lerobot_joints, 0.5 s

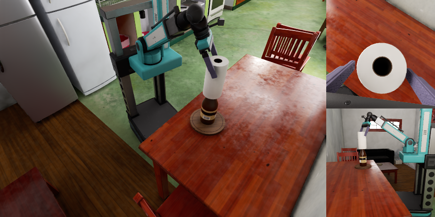R joints 3 124 77 18 -104 143, 633 55 1188, 32 29 -90, 67 -74 0, 128. Torso joints 578. Camera 1172 -548 1711, -61 34 -72, 53 85 -5
{"j1.pos": 2.6, "j2.pos": 123.7, "j3.pos": 77.3, "j4.pos": 18.2, "j5.pos": -104.0, "j6.pos": 143.1, "grip.pos": 100, "t1.pos": 578.5}

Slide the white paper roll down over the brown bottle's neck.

{"j1.pos": 4.7, "j2.pos": 130.7, "j3.pos": 113.0, "j4.pos": 19.7, "j5.pos": -111.3, "j6.pos": 143.8, "grip.pos": 100, "t1.pos": 578.4}
